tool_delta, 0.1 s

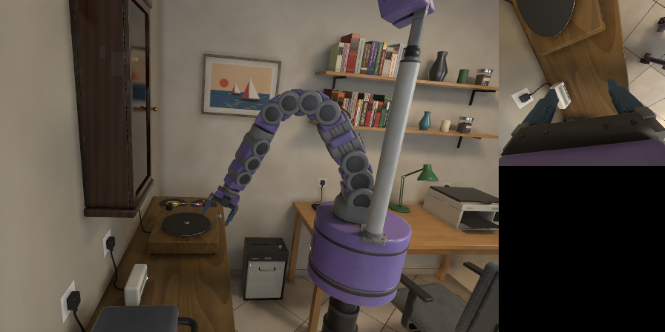R -94 529 1086, -40 92 5, 92 40 0, 94. Base. Camera 790, 2 27 96, 100 -8 0

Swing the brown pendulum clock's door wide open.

R487432454527489500500
